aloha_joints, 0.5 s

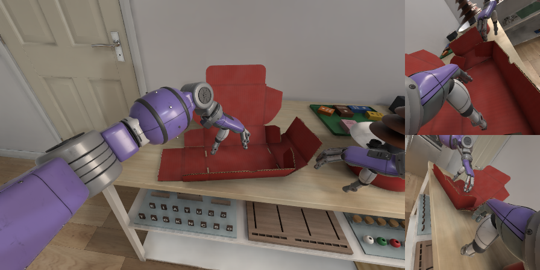R joints 63 37 5 80 79 -81 -55, 589 -313 800, 20 25 -95, 60 73 32, 73, tips 15 3 124, 21 91 125, 4 90 125, -12 91 122. L joints 106 13 -63 56 82 -65 -33, 660 -19 811, 0 -2 -100, -40 91 -2, 96, tips 15 12 123, 21 -102 126, 4 -106 125, -13 -107 121. Torso joints 301. Base. Camera 205 11 1197, 80 11 -60, 13 -99 0
[1.848, 0.225, -1.102, 0.971, 1.434, -1.129, -0.570, 1.00, 0.015, 0.012, 0.123, 0.021, -0.102, 0.126, 0.004, -0.106, 0.125, -0.013, -0.107, 0.121, 1.097, 0.645, 0.082, 1.391, 1.386, -1.422, -0.964, 0.76, 0.015, 0.003, 0.124, 0.021, 0.091, 0.125, 0.004, 0.090, 0.125, -0.012, 0.091, 0.122, 0.301, 0.000, 0.000, 0.000]

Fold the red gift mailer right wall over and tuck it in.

[1.778, 0.195, -1.090, 0.881, 1.444, -1.087, -0.727, 1.00, 0.015, 0.012, 0.123, 0.021, -0.106, 0.124, 0.004, -0.106, 0.125, -0.013, -0.106, 0.121, 1.101, 0.643, 0.080, 1.384, 1.386, -1.422, -0.967, 0.75, 0.015, 0.003, 0.124, 0.021, 0.091, 0.125, 0.004, 0.091, 0.125, -0.012, 0.091, 0.122, 0.301, 0.000, 0.000, 0.000]
